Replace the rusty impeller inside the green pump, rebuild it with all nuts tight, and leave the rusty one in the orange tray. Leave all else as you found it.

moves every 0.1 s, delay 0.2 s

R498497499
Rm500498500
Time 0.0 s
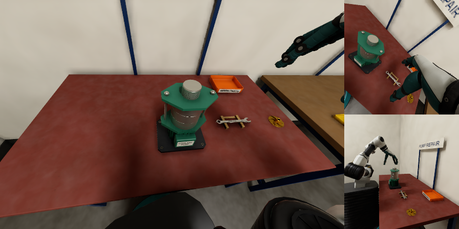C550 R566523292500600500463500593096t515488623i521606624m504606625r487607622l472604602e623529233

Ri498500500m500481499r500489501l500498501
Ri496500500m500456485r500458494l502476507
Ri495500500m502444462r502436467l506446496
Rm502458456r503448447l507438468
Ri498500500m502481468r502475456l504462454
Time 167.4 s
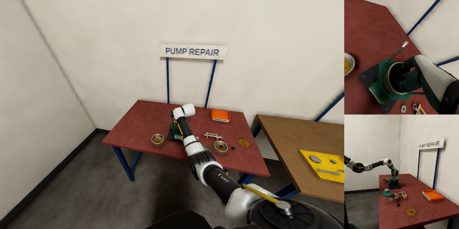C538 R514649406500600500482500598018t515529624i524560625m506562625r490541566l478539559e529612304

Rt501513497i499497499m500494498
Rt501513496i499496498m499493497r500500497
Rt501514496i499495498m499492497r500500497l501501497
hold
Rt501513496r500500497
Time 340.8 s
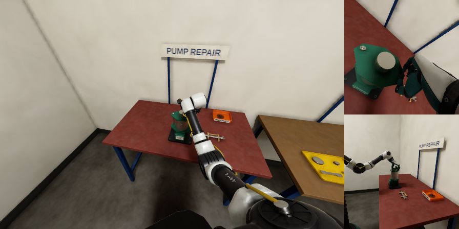C538 R533627401500600500514500599011t518528606i518565608m507544569r490541561l478540555e539612304

R496500491m500500502r500500502l500500502
R507499495r500500502
R515498496i500498500r500500502l500500502
R518498497
R516499507i500496499
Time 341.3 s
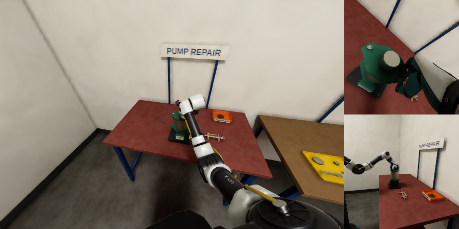C538 R532628398499600500514500599011t518529606i518566608m507544574r490541565l478539558e540614302

R506499517500500500500i500495498l501500501
R494498515i500498499
R486498506i500501500
R482498502
R483497500
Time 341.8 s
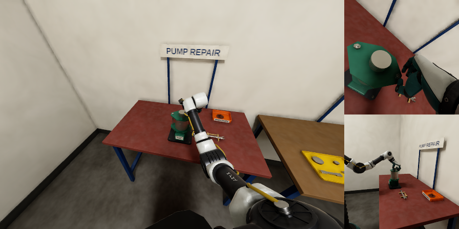C538 R535628403500600499514501599011t516528607i518564607m507544574r490541566l479539559e538611306

R487497490t503502499
R496499480
R506499482
R512498491
R516497495
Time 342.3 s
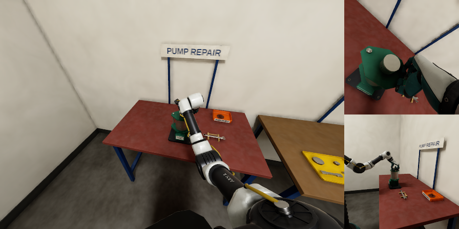C538 R530628399500600500514500599010t518529606i518565608m507544574r490541566l479539559e538614302

R518498498i499499500
R513498508i500496499
R504498517i500495499
R493497514i500499500
R486499506
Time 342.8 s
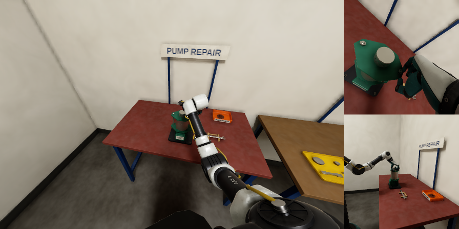C538 R536628400500600500514500599010t518530606i517565608m507544574r490541566l479539559e541612304

R482499502
R483498500
R488498490
R496499480
R506499483
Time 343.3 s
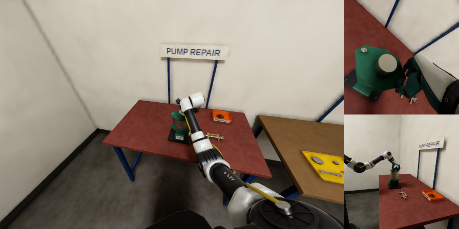C538 R530628403500600500514500599010t518529607i518564608m507544574r490541566l479539559e536611305

R512497491
R516497495
R516498497
R511499508i500496498
R503498517i501496498
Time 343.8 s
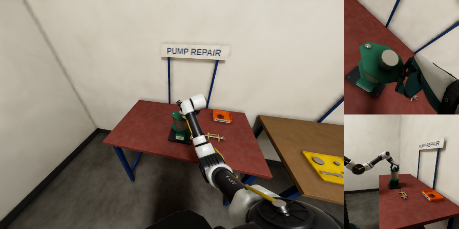C538 R534628398500600500514500599012t518529606i517568609m507544574r490541566l479539559e542614301

R493498515i500499499
R487498506t499500500
R483499502i500501501
R483498500t502502499
R487498490t503502499
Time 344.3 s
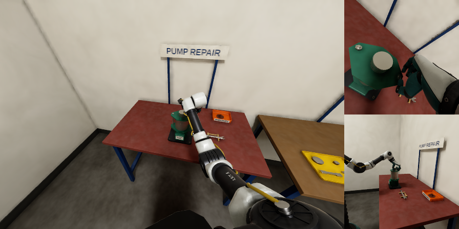C538 R534628403500600499514501599011t515528607i518564607m507544574r490541566l479539559e537611306

R495499481t502502499
R505499483t501500500
R512498491
R516497495
R515498497t499500500
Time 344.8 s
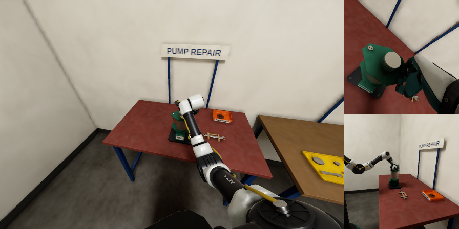C538 R531628398500600500514500599010t518530606i518565608m507544574r490541566l479539559e539614302

R511499508i500496498
R503498517i500496498
R494498514
R487498506i500500501
R483499502i500501501
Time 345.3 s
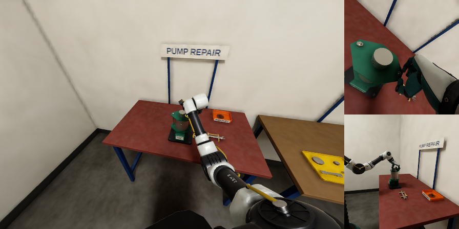C538 R536628402500600500514500599010t517529606i518564607m507544574r490541566l479539559e540611305

R483498500t503502499
R487498490t504502499
R495499481t502502499
R505499483t501500500
R512498491t499500500
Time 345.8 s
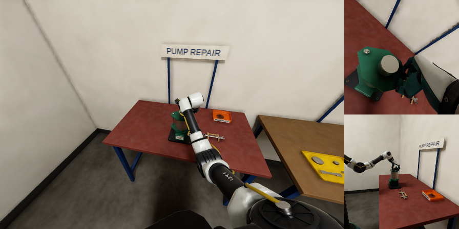C538 R530628401500600500514500599010t518529606i518565608m507544574r490541566l479539559e537613303

R516497495
R516498498i500498499
R511499508
R503498517i500496498
R493497514i500499500
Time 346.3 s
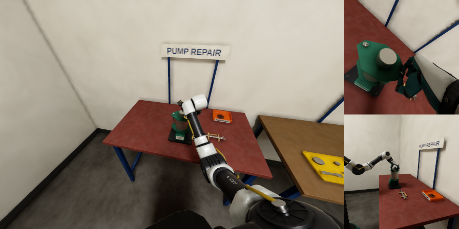C538 R536628398500600500514500599010t517530606i518566608m507544574r490541566l479539559e542614302

R487498505
R483499502
R482499501t504501499
R486498490t504502499
R495499481t503502499
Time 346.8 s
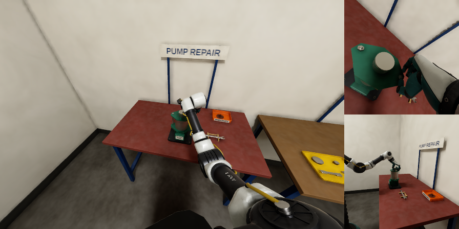C538 R532628403500600499514501599011t515528607i518564608m507544574r490541566l479539559e536611306

R505499483t500501500
R512498491t499500500
R516497494
R514498496
R505498502
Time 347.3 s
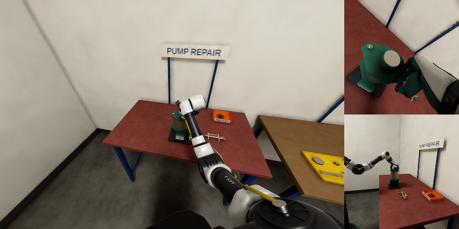C538 R532628398500600500514500599010t518530606i518566609m507544574r490541566l479539559e540614302

R495499507i500496498
R491498507
hold
hold
Ri500501501
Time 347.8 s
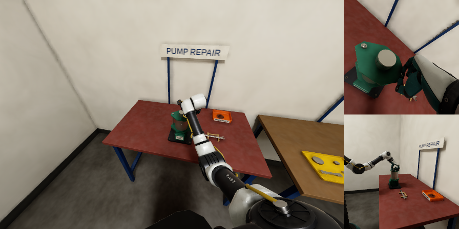C538 R533628400500600500514500599010t517530606i518564607m507544574r490541566l479539559e538613304

hold
hold
hold
R500497499
hold
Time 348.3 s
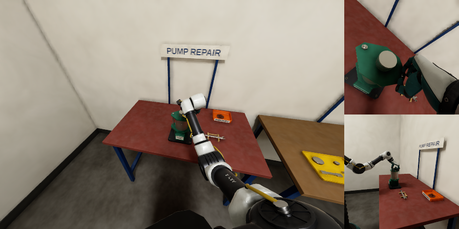C538 R533628400500600500514500599010t517530606i518565608m507544574r490541566l479539559e539613304

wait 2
R493498493
R489497489
R494498490
R506498495
R514499496i500497499
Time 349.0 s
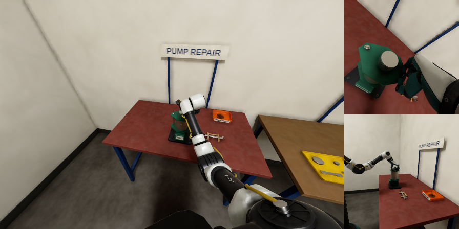C538 R531628398500600500514500599011t517530606i518566609m507544574r490541566l479539559e537614302

R517498496
R514499505i500495498
R507498516i500494498
R495498516i500498499
R487498508i500501500
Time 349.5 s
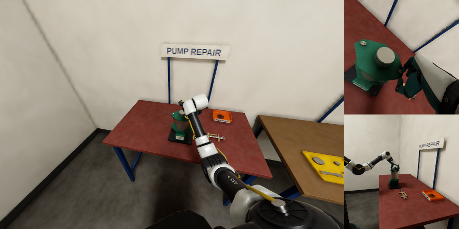C538 R536628399500600500514500599010t517529606i518564608m507544574r490541566l479539559e541612304

R483499502
R482498501
R486498492t504502498
R494499482
R504499482t501500500
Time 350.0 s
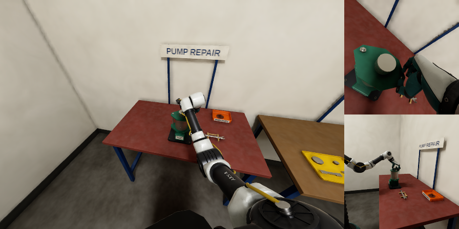C538 R531628403500600500514500599010t517529607i518565607m507544574r490541566l479539559e536611306

R511498490
R515497495t499500500
R518498496t499500500
R516499505i499497499
R507499516i500496499
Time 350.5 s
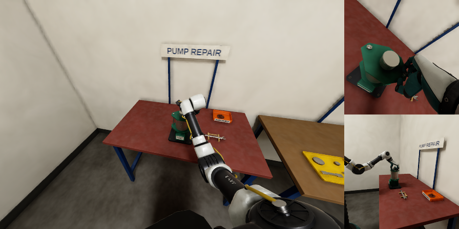C538 R534628398500600500514500599012t518530606i518568609m507544574r490541566l479539559e542614302

R495498516
R487498507i500499500
R482498502
R482498501i500501500
R486498492t504502499
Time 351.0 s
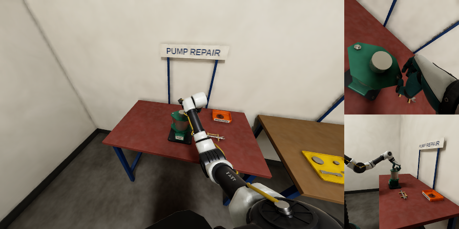C538 R534628403500600499514501599011t514528607i518564607m507544574r490541566l479539559e538611305

R494499481t503502499
R504499482t501501499
R511498490t499500500
R515497495
R518498496i499498500
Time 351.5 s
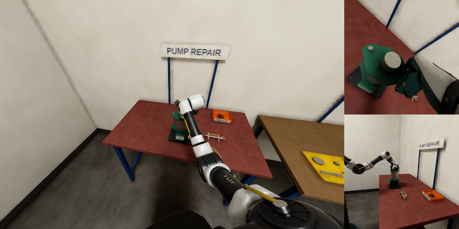C538 R531628398500600500514500599010t518530606i518565608m507544574r490541566l479539559e539614302

R515499505
R506499516i500496499
R494498516
R486498508i500500499
R483498502i500501500
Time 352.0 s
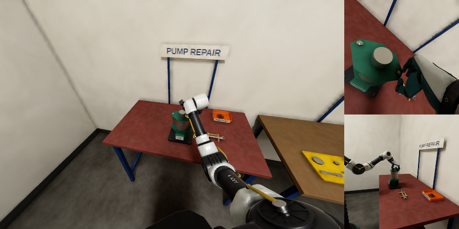C538 R536628402500600500514500599010t517529606i518564608m507544574r490541566l479539559e540611305

R482498501t504502499
R486498492
R493499482t503502498
R504499482t501500500
R511498490t499500500
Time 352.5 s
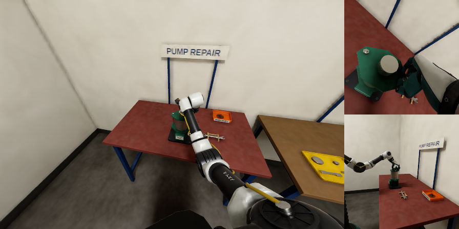C538 R530628402500600500514500599010t518529606i518565607m507544574r490541566l479539559e537613304

R515497494
R518498496
R515499505i500496499
R507499517i500495499
R495498516i500498500
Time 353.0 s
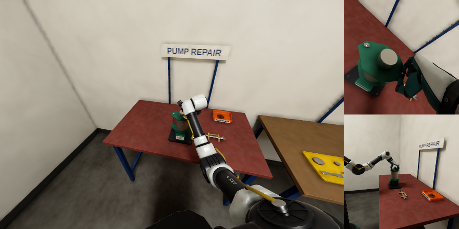C538 R536628398500600500514500599011t517530606i517567608m507544574r490541566l479539559e543614302

R487498507
R482498501i500501500
R481498501t504501500
R484498492
R493499482t504502499
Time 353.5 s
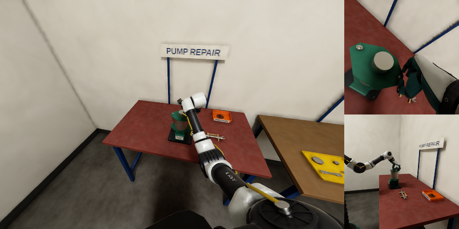C538 R532628403500600499514501599011t514528607i518564608m507544574r490541566l479539559e536611306

R504499482t501500499
R511498491
R515498495t499500500
R518498496
R518498505
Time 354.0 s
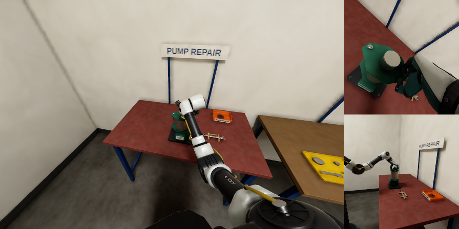C538 R532628398499600500513500599010t518529606i518565608m507544574r490541566l479539559e540614302

R515499515
R499498515i500498500
R487498507
R480498502
R480498501
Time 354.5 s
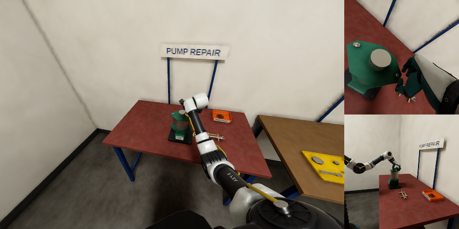C538 R535628403500600499514501599010t517529606i518565608m507544574r490541566l479539559e538611305

R484498492
R493499482t504502499
R504499482t501500500
R511498491
R515497495t499500500
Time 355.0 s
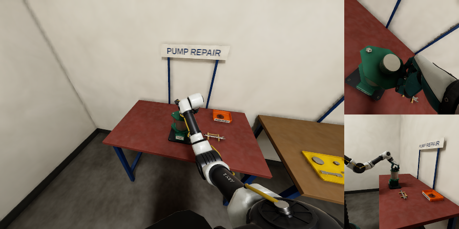C538 R531629399500600500514500599010t518529606i518564608m507544574r490541566l479539559e538614302

R518498495
R513498500
R507498507i498499499
R506498507
Ri498503501
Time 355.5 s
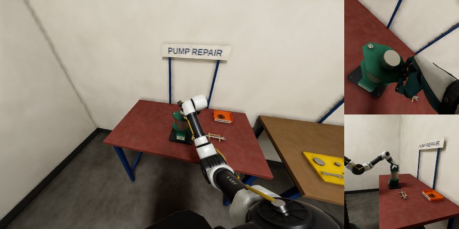C538 R534629398499600500513500599009t518529606i519563607m507544574r490541566l479539559e542614302

hold
R497498500
hold
R493498496
R490498491
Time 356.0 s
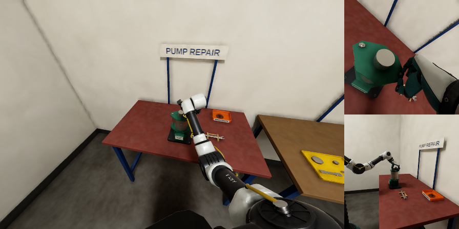C538 R533629400500600500514500599010t517529606i517565608m507544574r490541566l479539559e538613304

R492498490
R501498494
R511498496i500498499
R517499495
R516499499i501495498
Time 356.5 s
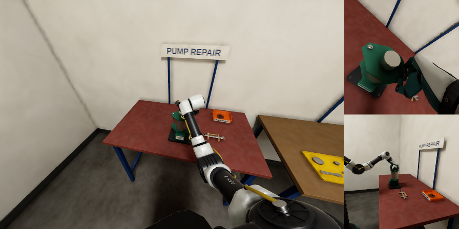C538 R531628398500600500514500599011t517529606i517567609m507544574r490541566l479539559e539614302

R511499511
R500498518i500496499
R491498512i500500501
R484498504
R482498502
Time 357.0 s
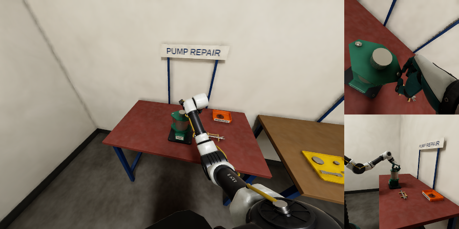C538 R536629403500600499514501599010t517529607i518563607m507544574r490541566l479539559e539611305

R487498501t504502499i500501500
R497498494t505502498
R506499490
R507498491t500500499
Rt499500500
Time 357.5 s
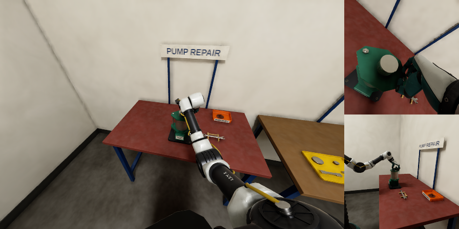C538 R532629402500600500514500599010t518529606i518564608m507544574r490541566l479539559e539612304

hold
hold
hold
hold
R499485499
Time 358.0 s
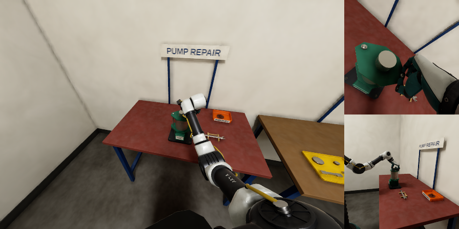C538 R533628401500600500514500599010t518530606i518564608m507544574r490541566l479539559e539613304

R498470499
R492456500501498500500
R484454502500495500500
R471456505500492500500
R461464508500490500500
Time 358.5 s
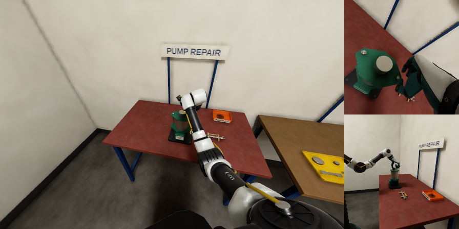C538 R531618401500600500513500599010t517530606i518564608m507544574r490541566l479539559e536607308

R453482509500489500500
R452499510500489500500
R457518508500489500500
R466527507500491500500
R476531504500493500500
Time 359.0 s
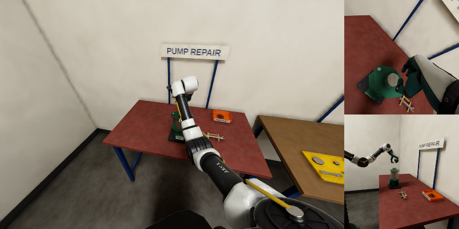C538 R512608406500600500495500600010t517530606i518564608m507544574r490541566l479539559e522599312

R482528503501494500500
R487522501501496500500
R490517500
R494508499500499500500
hold
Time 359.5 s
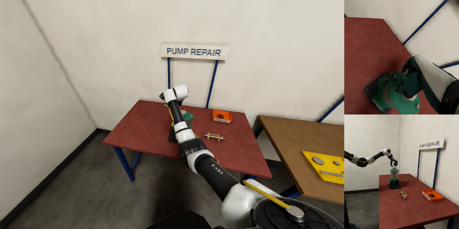C538 R502622408500600500485500599010t517530606i518564608m507544574r490541566l479539559e518601310

hold
hold
R500504498
R500510498
R499512498
R498509497
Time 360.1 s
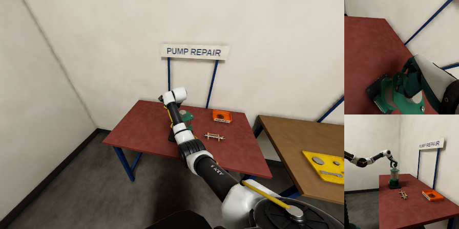C538 R501625408500600499484501599010t517530606i518564608m507544574r490541566l479539559e518602309

R495505491
R493501486
R498498490
R506498497
R514498501
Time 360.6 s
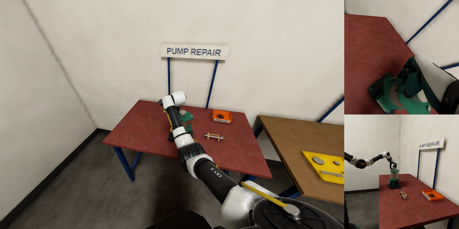C538 R500628405500600500484500599010t517530606i518566608m507544574r490541566l479539559e518605306

R518499502
R514499510i499496499
R503499517
R492498514i499497499
R486498503i499500500
